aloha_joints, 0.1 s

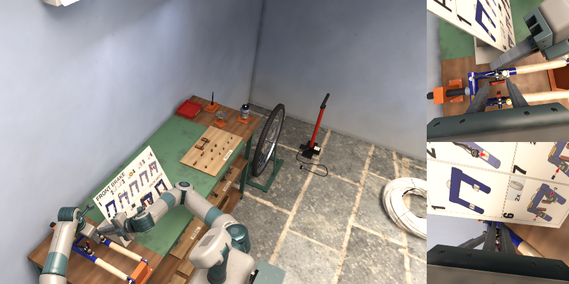R joints 73 30 -65 129 -148 94 165, 660 -53 108, 80 22 -55, -57 -1 -82, 9. L joints 98 20 -80 82 -77 88 -25, 661 2 128, 0 -30 -95, -100 -1 0, 47. Torso joints 576. Base. Camera -181 648 1568, 31 -69 -66, -89 -46 6
[1.709, 0.354, -1.390, 1.437, -1.342, 1.533, -0.439, 0.37, 1.274, 0.515, -1.138, 2.246, -2.575, 1.645, 2.878, 0.07, 0.576, 0.000, 0.000, 0.000]

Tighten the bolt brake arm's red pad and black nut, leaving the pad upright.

[1.714, 0.356, -1.384, 1.452, -1.332, 1.536, -0.429, 0.36, 1.275, 0.514, -1.139, 2.245, -2.568, 1.649, 2.876, 0.00, 0.576, 0.000, 0.000, 0.000]
